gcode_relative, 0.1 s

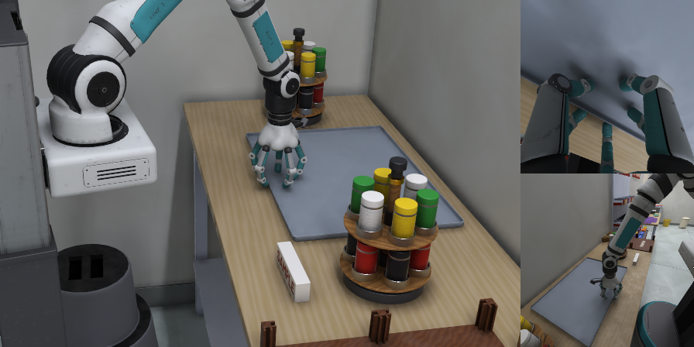R 540 176 19, -1 0 -100, -46 -89 0, 70, tips 0 -43 146, 41 -14 147, 25 35 146, -26 35 147, -41 -13 147. Base. Camera -131 -1327 873, 34 82 -46, 93 -37 3

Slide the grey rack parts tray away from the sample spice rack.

G91 G1 X2.5 Y-0.5 Z0.0 A0.0 B0.0 C0.0 S69.9
